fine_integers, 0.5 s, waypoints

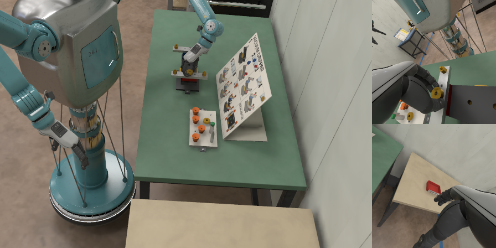R 338 -455 1153, 0 0 -100, 100 0 0, 96, tips 15 -12 123, 21 106 124, 4 106 125. L 374 305 980, 0 0 -100, 35 94 0, 26, tips 15 -27 124, 21 -68 125, 4 -68 125. Base. Camera 973 -1061 2198, -27 63 -72, 88 47 8
33827,-45528,115313,22210,22218,22,9600,1502,-1201,12308,2122,10562,12425,404,10632,12533,37396,30528,97974,-5538,-30911,-57,2605,1502,-2658,12431,2078,-6760,12544,386,-6767,12496,0,0,0

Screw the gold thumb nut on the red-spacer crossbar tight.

33844,-45522,115312,22210,22218,20,9600,1500,-1198,12309,2123,10560,12426,403,10630,12534,37496,30509,97870,-19671,-24524,-35,708,1633,-4452,11918,2079,-5345,12143,386,-6260,12298,-9,20,-1
